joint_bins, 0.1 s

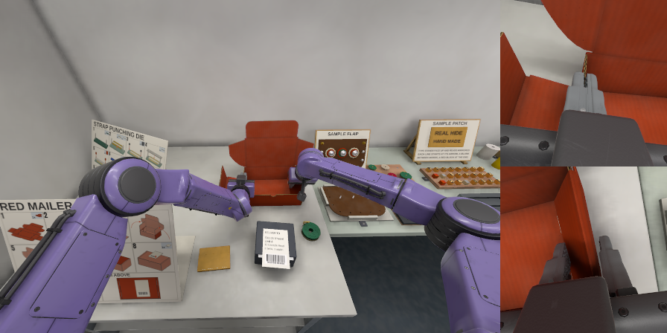R joints 86 40 83 84 -90 -76 76, 651 -210 52, 41 -3 -91, -8 -100 0, 35. L joints 109 -6 31 83 -139 -60 157, 682 5 72, 94 -8 -34, -9 -100 0, 2. Torso joints 726. Base. Head -2 42. Camera 131 -3 629, 74 -3 -67, -4 -100 0

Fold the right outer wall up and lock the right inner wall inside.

128 128 128 129 128 128 128 98 128 128 128 129 128 128 128 0 128 128 128 128 128 128
